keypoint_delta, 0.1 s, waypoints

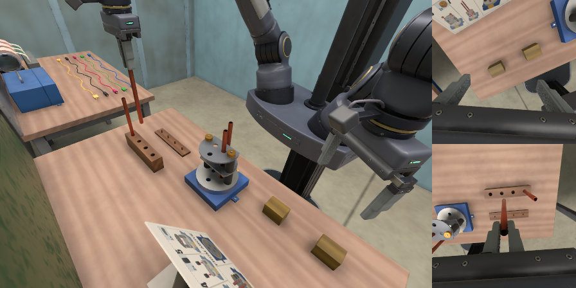R -231 200 572, 0 100 0, -69 0 73, 12. L 243 270 233, 0 100 0, -19 0 98, 110. Base. Camera 552, 3 64 77, 100 -5 0

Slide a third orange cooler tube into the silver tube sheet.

R538475476492499507508499490 L500500500 B500500500
